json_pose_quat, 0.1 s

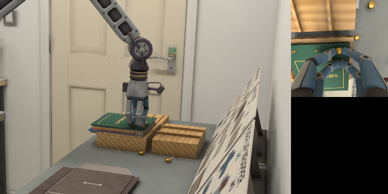R 499 -534 908, 0 1 -100, -100 0 0, 11, tips 18 -14 146, 18 13 146, -18 4 143, -18 -5 143. Camera -889 -939 1304, 94 26 -21, 27 -96 4
{"arm": {"position": [0.499, -0.534, 0.908], "rotation": [0.002, -0.707, 0.707, 0.004], "gripper": 0.011, "thumb": [0.018, -0.014, 0.146], "index": [0.018, 0.013, 0.146], "middle": [-0.018, 0.004, 0.143], "ring": [-0.018, -0.005, 0.143]}}

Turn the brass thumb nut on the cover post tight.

{"arm": {"position": [0.500, -0.535, 0.909], "rotation": [0.002, -0.689, 0.725, 0.003], "gripper": 0.000, "thumb": [0.018, 0.016, 0.129], "index": [0.015, -0.027, 0.120], "middle": [-0.018, -0.026, 0.122], "ring": [-0.018, 0.025, 0.122]}}
